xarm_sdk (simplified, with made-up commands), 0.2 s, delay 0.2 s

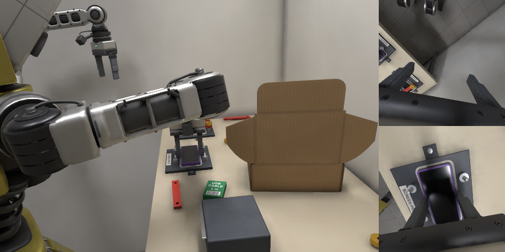R 475 -62 28, 0 0 -100, 79 -61 0, 58. L 399 285 272, 0 0 -100, 0 100 0, 110. Base. Camera -22 -695 423, 58 73 -35, 76 -65 -9
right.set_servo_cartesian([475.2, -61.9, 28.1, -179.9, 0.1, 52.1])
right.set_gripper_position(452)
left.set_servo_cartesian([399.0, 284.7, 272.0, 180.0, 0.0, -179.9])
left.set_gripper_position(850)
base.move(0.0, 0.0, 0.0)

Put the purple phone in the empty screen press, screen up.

right.set_servo_cartesian([475.2, -62.0, 27.1, -180.0, 0.0, 52.1])
right.set_gripper_position(551)
base.move(-0.1, 0.0, 0.0)
